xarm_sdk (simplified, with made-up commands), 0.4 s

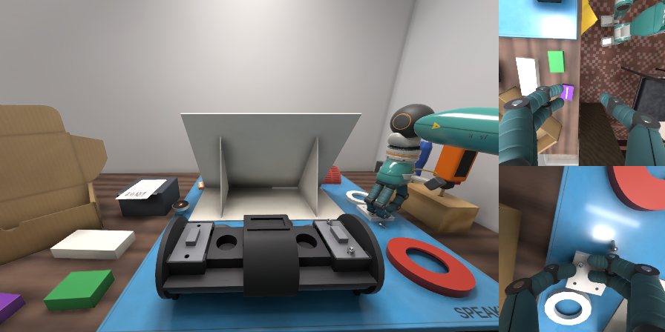R 517 -425 823, -1 1 -100, -21 98 1, 14, tips 0 -16 129, 12 15 130, -12 15 130. L 359 260 984, -1 0 -100, -99 15 1, 53, tips 0 36 146, 12 -35 146, -12 -34 147. Base. Head -9 19. Camera 200 -15 1084, 93 -15 -32, -16 -99 0
right.set_servo_cartesian([517.1, -425.1, 822.9, 179.5, -0.7, -167.7])
right.set_gripper_position(94)
right.move_thumb(0.0, -16.0, 129.0)
right.move_index(11.5, 15.0, 130.4)
right.move_middle(-11.5, 15.2, 130.2)
left.set_servo_cartesian([358.9, 260.0, 984.3, 179.7, 0.1, -98.9])
left.set_gripper_position(358)
left.move_thumb(0.0, 35.6, 145.5)
left.move_index(11.5, -34.6, 146.3)
left.move_middle(-11.5, -34.4, 146.8)
base.move(0.0, 0.0, 0.0)
head.move(-9.4, 18.8)

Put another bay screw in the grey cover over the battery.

right.set_servo_cartesian([518.9, -424.4, 823.3, 179.5, -0.7, -167.7])
right.set_gripper_position(107)
right.move_thumb(0.0, -17.0, 130.0)
right.move_index(11.5, 15.4, 130.7)
right.move_middle(-11.5, 15.5, 130.7)
left.set_servo_cartesian([359.1, 259.9, 984.6, 179.7, 0.1, -98.9])
left.set_gripper_position(359)
left.move_thumb(0.0, 35.3, 145.6)
left.move_index(11.5, -34.0, 146.4)
left.move_middle(-11.5, -34.3, 146.8)
